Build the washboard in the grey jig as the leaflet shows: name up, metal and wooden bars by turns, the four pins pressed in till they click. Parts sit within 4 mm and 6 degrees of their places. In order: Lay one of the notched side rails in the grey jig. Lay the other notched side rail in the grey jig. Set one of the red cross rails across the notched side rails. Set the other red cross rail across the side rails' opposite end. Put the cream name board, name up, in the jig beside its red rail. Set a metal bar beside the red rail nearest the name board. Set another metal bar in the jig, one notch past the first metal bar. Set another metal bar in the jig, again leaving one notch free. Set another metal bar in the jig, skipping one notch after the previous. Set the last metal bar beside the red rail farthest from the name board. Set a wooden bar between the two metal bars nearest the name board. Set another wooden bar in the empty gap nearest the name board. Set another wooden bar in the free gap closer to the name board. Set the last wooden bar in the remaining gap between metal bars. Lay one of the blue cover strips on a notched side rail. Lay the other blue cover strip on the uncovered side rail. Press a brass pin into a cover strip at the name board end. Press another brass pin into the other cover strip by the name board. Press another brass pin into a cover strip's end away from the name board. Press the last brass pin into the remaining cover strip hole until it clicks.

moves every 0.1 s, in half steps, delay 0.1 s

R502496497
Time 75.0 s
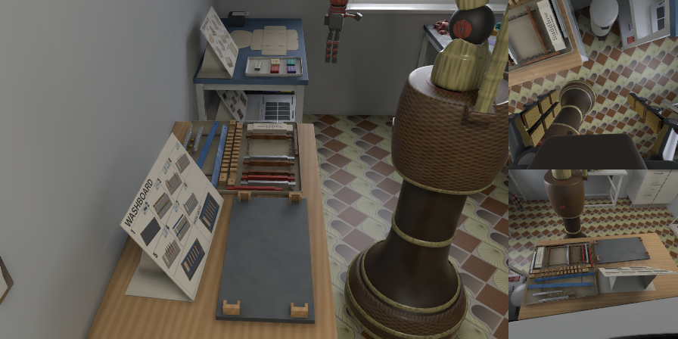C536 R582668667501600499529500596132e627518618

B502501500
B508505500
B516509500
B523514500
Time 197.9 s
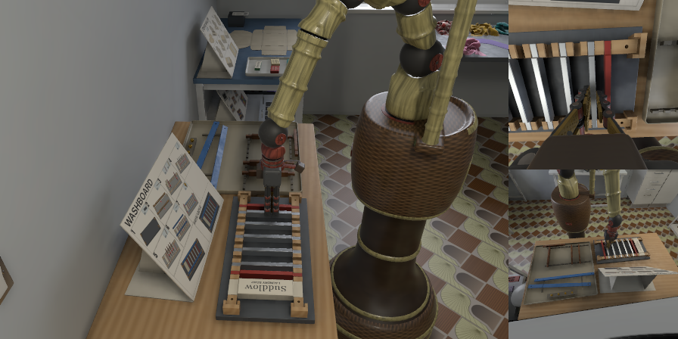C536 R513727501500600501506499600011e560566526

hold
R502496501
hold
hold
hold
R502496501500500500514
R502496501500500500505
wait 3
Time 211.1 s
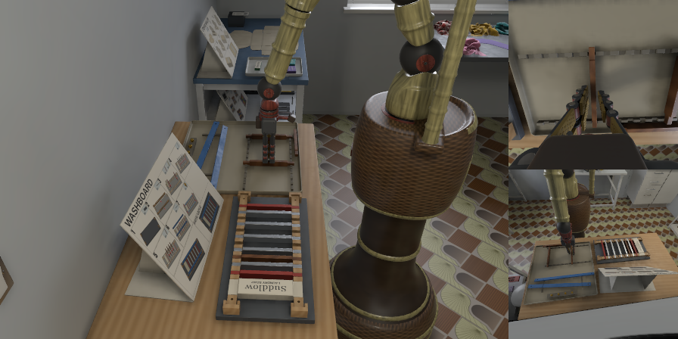C536 R513730578501600500504500600020e555563573

R502510501
R502504501
R502500501
hold
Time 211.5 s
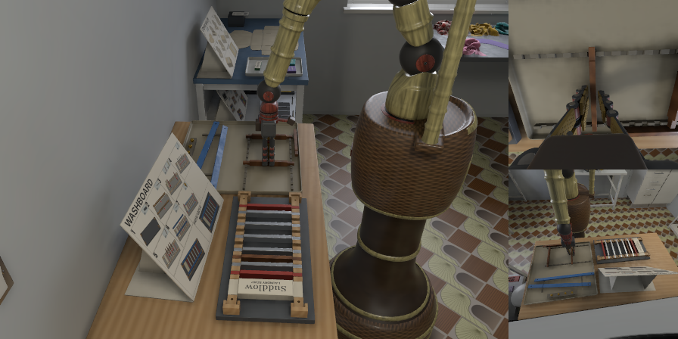C536 R513732578501600500504500600020e554566573

R502498501500500500480
R502496501
hold
hold
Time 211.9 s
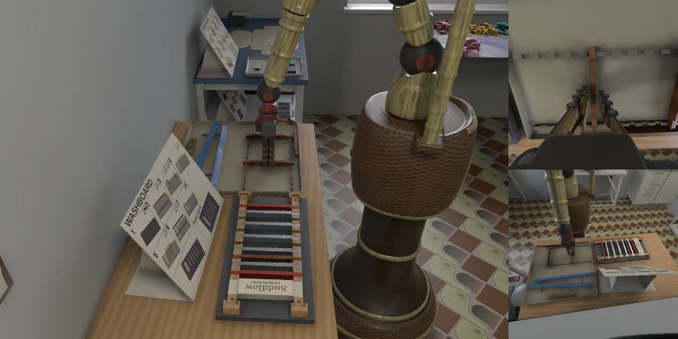C536 R513733577501600501504499600020e553566573

hold
hold
hold
hold
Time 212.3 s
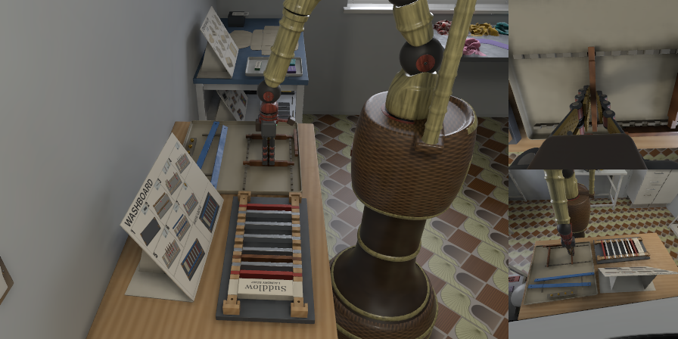C536 R513732577501600501504499600012e554566573

hold
hold
R504476501
R504452498
R501428484
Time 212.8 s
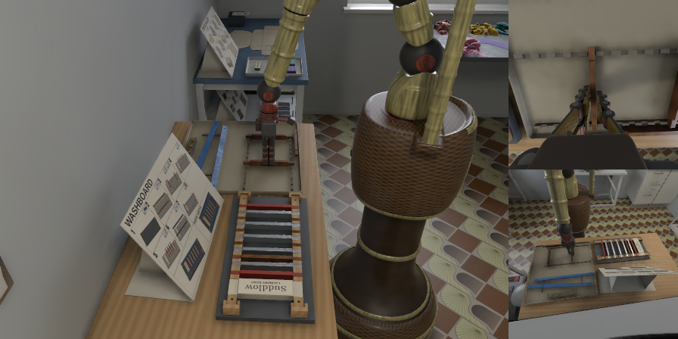C536 R513731577501600501504499600011e554565573

R501422462
R497432426
R496452391
R495474371
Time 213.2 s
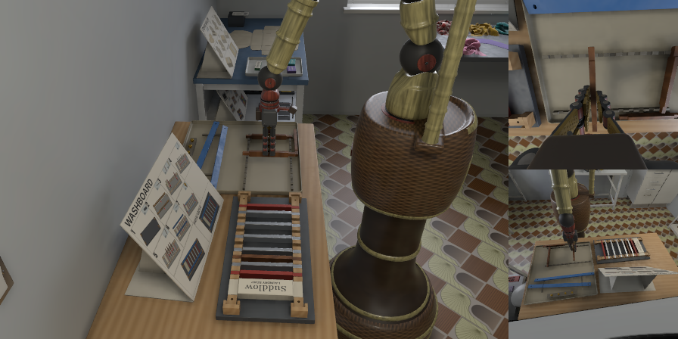C536 R513716569500600501504499600011e563554567

R494488366
R494496366496502499500
R497496365
R498498366
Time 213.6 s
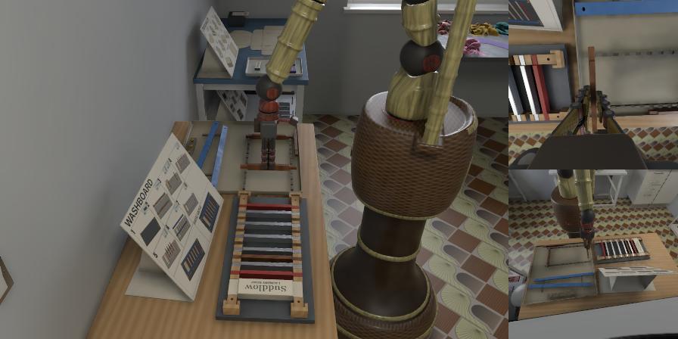C536 R511713541501600502505498600011e564553551

R495496364
R495498364
R495496364
R497498365
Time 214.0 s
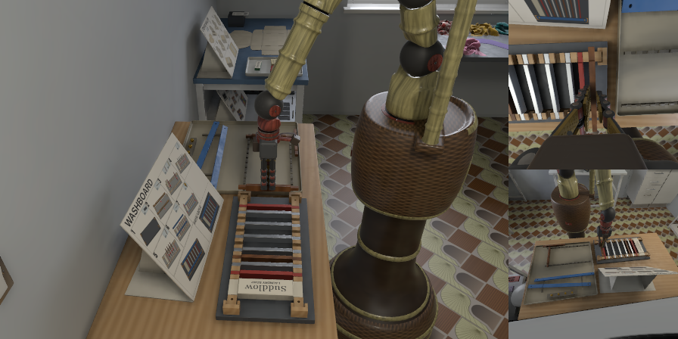C536 R510713512501600501505498600011e564556536

R497498365
R498502371
R497508380
R496520401
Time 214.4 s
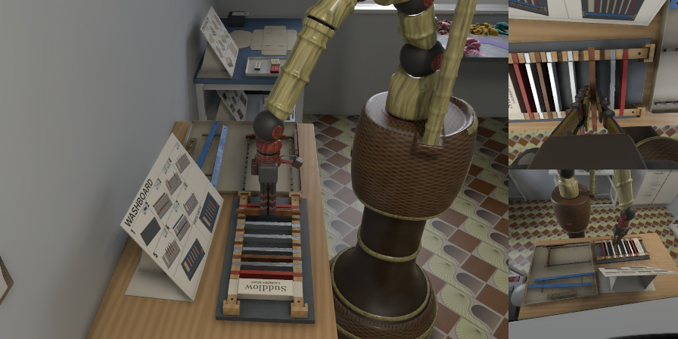C536 R509714484501600502505498600011e564562521

R497530426
R501534460
R501530484
R502518497
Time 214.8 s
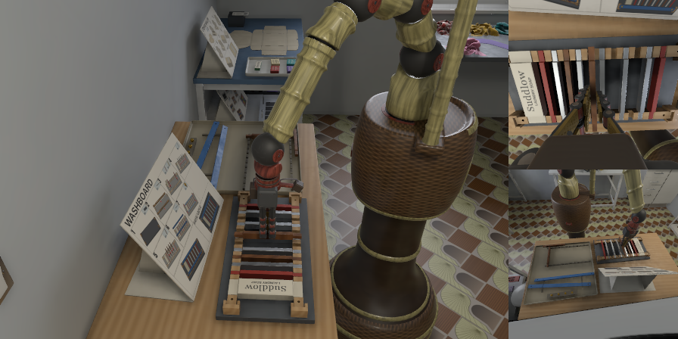C536 R508720468501600501505499600011e563570511

hold
hold
hold
R503502502
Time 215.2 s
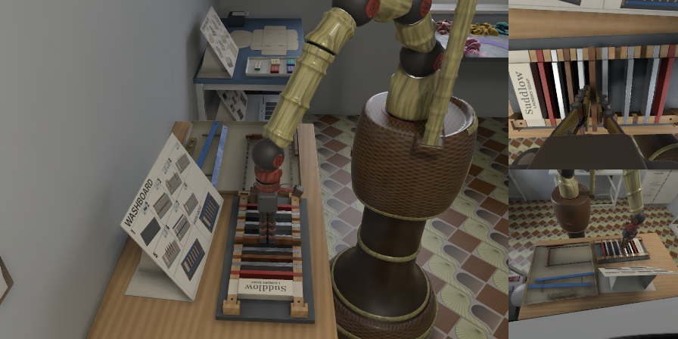C536 R508723467501600500505500600011e562572510

R502506504
R502510504
R502510501
R502512501
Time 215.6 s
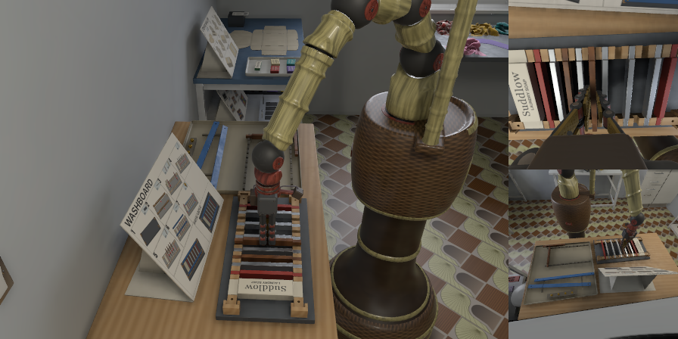C536 R508725467501600500505500600011e561573510

R502512501
R503510502
R502506501
hold
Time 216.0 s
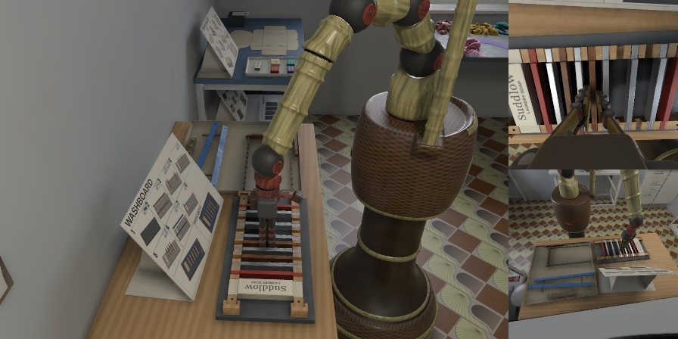C536 R508728467501600500505499600011e560576509

hold
R504498501
hold
R504498501502500501514
R503498502502500501503
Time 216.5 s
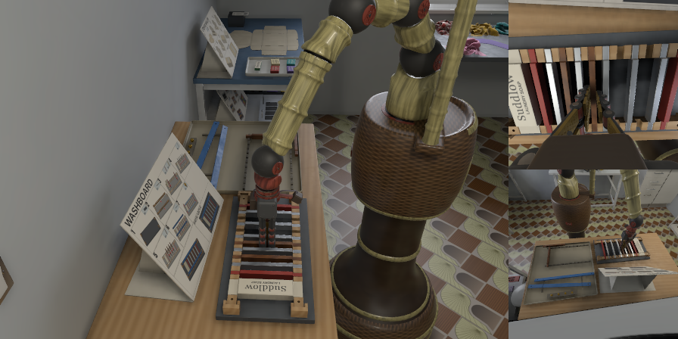C536 R508728467501600501506499600011e560576509

hold
hold
hold
hold
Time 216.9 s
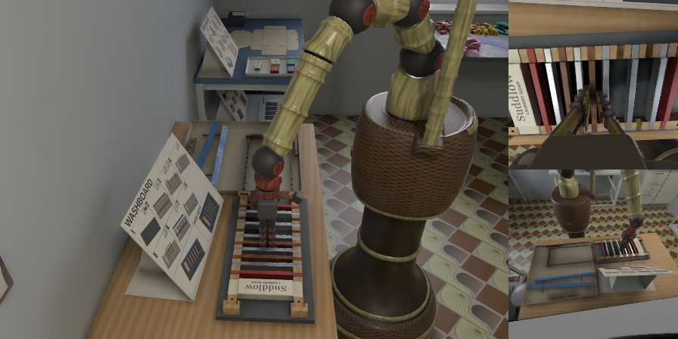C536 R508728467501600501506499600014e560576509

hold
hold
R503474502
R503452509499500502506
R503442536
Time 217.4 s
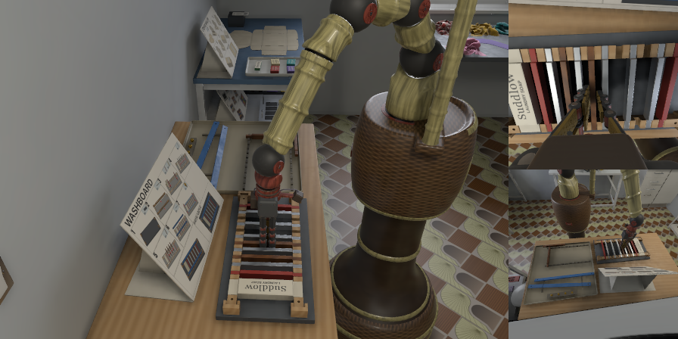C536 R508725467500600501506499600014e561575509

R505450571
R506466603
R507480623
R509492634501500498500
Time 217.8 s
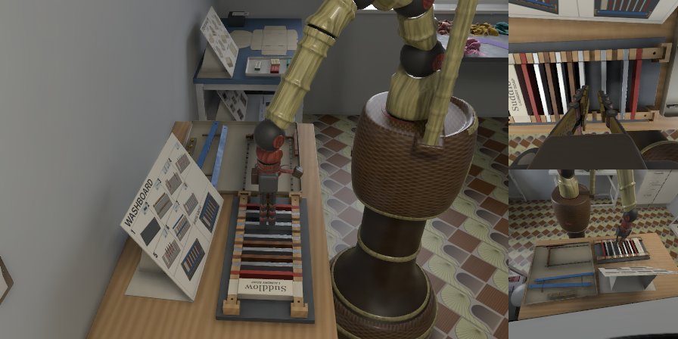C536 R509717484500600500506500600020e563564519

R509496634
R511498635
R510496636
R510496636
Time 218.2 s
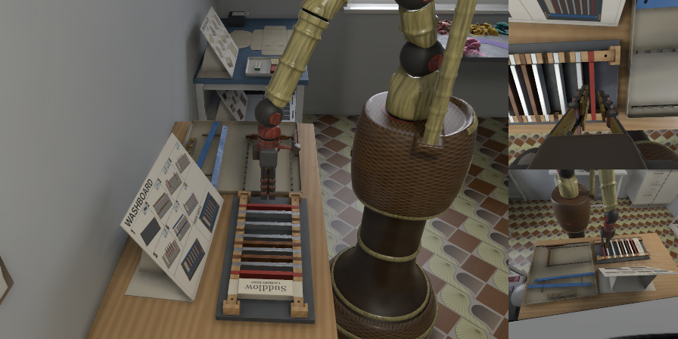C536 R511716513500600500505500600020e563558534

R508498635
R508498635
R508498638
R508496638
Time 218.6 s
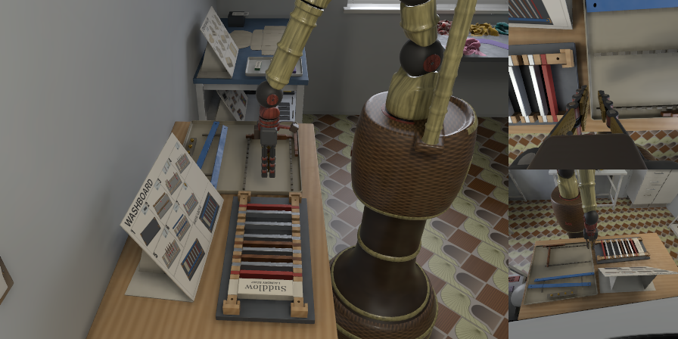C536 R512716542500600499505501600020e562555550

R510496636
R508496635
R507498637
R507498637503498499500
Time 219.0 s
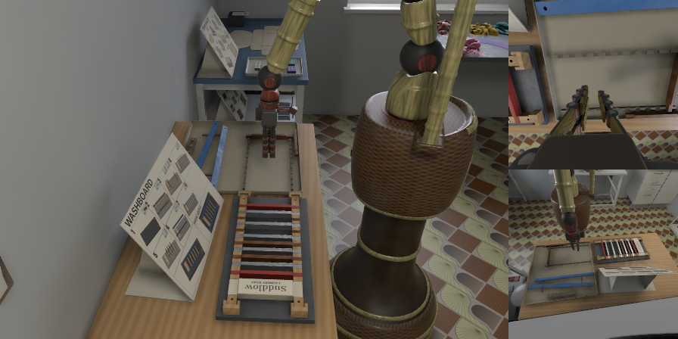C536 R513716570500600499505501600020e563554567

R508498638
R508496638
R508498635
R507506630
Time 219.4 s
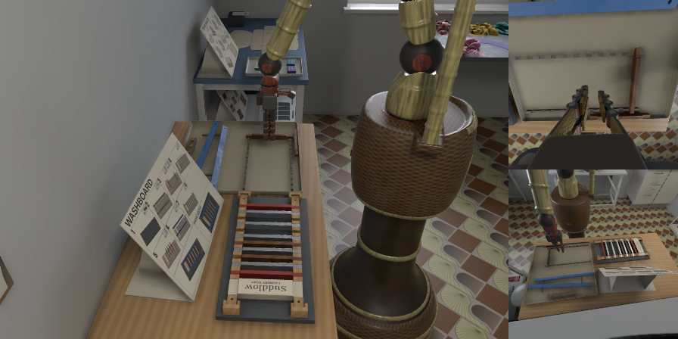C536 R515716599501600499504501600020e564555584

R506518620
R506532595
R504542565
R504542534
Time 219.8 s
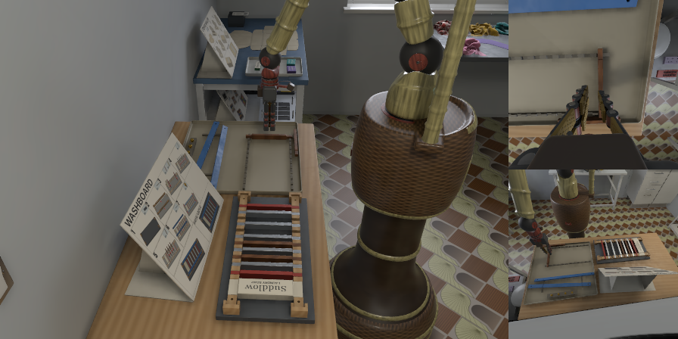C536 R516722622501600499505501600020e563560598

R501534513
R501518503
hold
hold
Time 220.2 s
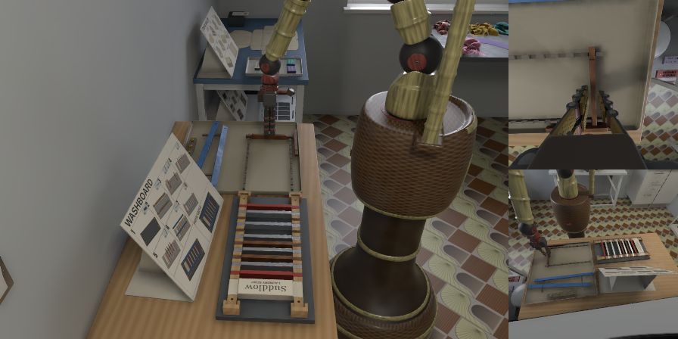C536 R516728625501600500505500600020e560566602

R501496498
hold
hold
R500504500
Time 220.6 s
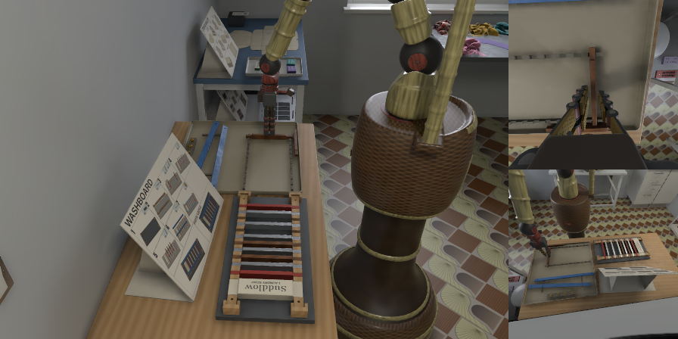C536 R516728625501600500505500600020e560566602

R499512502
R502516501
R502516501
R503510499
